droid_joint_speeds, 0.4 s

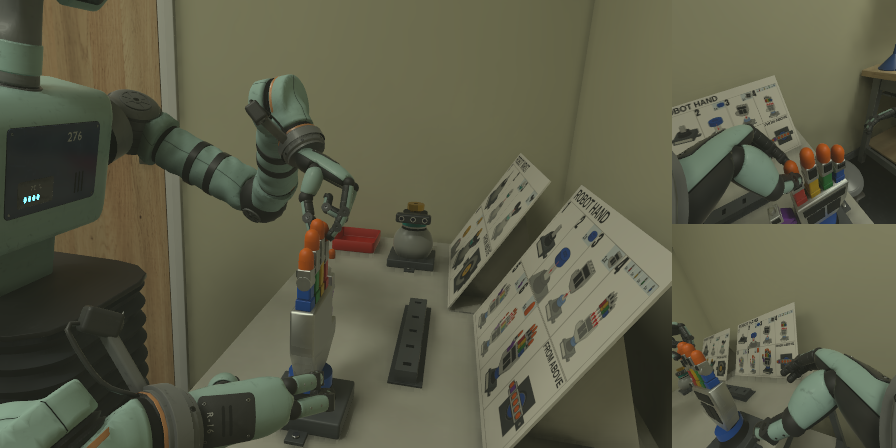R joints 33 53 -4 81 137 -70 25, 571 -281 151, -11 92 -38, 98 16 8, 63, tips 12 1 104, 18 77 105, 3 77 105. L joints 72 16 -27 99 72 -114 108, 558 -63 233, -2 -51 -86, -100 0 3, 4, tips 15 -27 104, 13 -49 105, 5 -37 53. Torso joints 189. Base. Camera 707 -669 411, -21 94 -26, 97 22 4

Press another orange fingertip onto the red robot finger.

[-0.01, 0.00, 0.00, 0.01, 0.00, 0.01, 0.00, 0.21, 0.000, 0.000, 0.000, 0.000, 0.000, 0.000, 0.000, 0.000, 0.000, 0.02, 0.00, 0.01, 0.00, 0.02, -0.02, 0.01, 1.00, -0.005, 0.032, 0.017, -0.007, -0.031, 0.022, 0.000, 0.000, 0.000, 0.001, 0.000, 0.000, 0.000]
